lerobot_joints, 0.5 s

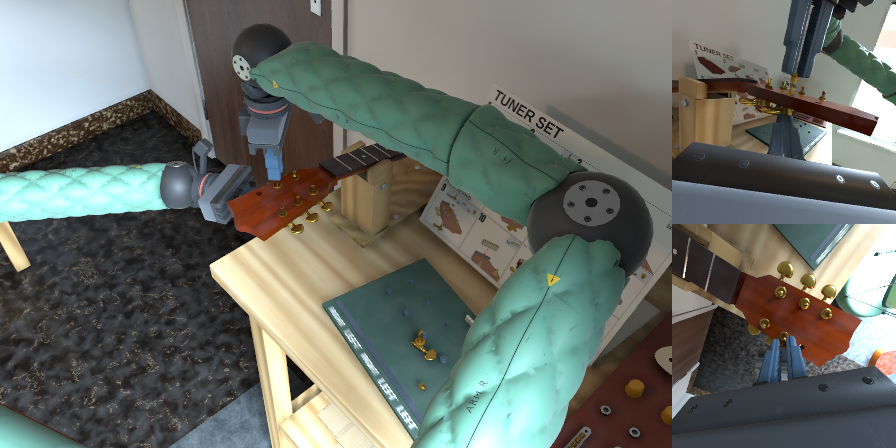R joints 112 12 -97 90 -69 88 -35, 730 162 1046, 0 -1 -100, -93 -36 0, 9. L joints 80 63 -92 109 16 43 -114, 730 170 973, 6 -98 17, -100 -7 0, 0. Torso joints 517. Base. Camera 73 -295 1719, 62 33 -71, 46 -89 -1
{"right_j1.pos": 111.9, "right_j2.pos": 12.0, "right_j3.pos": -96.9, "right_j4.pos": 90.2, "right_j5.pos": -69.1, "right_j6.pos": 87.9, "right_j7.pos": -34.6, "right_grip.pos": 8, "left_j1.pos": 80.1, "left_j2.pos": 62.9, "left_j3.pos": -91.6, "left_j4.pos": 109.3, "left_j5.pos": 16.4, "left_j6.pos": 43.1, "left_j7.pos": -114.1, "left_grip.pos": 0, "t1.pos": 517.0, "forward.pos": 0.0, "left.pos": 0.0, "turn_left.pos": 0.0}

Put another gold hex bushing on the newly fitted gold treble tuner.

{"right_j1.pos": 111.6, "right_j2.pos": 12.2, "right_j3.pos": -97.0, "right_j4.pos": 90.6, "right_j5.pos": -69.5, "right_j6.pos": 87.6, "right_j7.pos": -34.4, "right_grip.pos": 0, "left_j1.pos": 79.7, "left_j2.pos": 62.9, "left_j3.pos": -91.1, "left_j4.pos": 109.3, "left_j5.pos": 17.1, "left_j6.pos": 43.3, "left_j7.pos": -114.6, "left_grip.pos": 0, "t1.pos": 517.5, "forward.pos": 0.0, "left.pos": 0.0, "turn_left.pos": 0.0}
